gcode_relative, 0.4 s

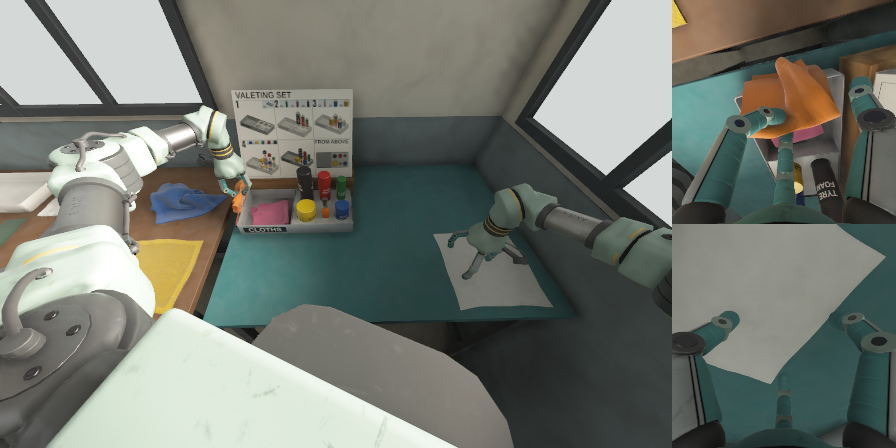R 583 -212 56, 0 0 -100, -42 91 0, 109, tips 0 -63 147, 54 31 146, -54 31 147. L 513 556 128, 0 0 -100, 76 65 0, 52, tips 0 85 146, 9 -1 145, -9 -2 145. Base. Head 22 50. Camera 99 31 653, 59 24 -77, 38 -93 0

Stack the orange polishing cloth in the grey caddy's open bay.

T1 G91 G1 X0.0 Y0.0 Z0.0 A0.0 B0.0 C0.0 S109.5
T2 G91 G1 X15.2 Y-33.9 Z-14.0 A0.0 B0.0 C0.0 S37.5
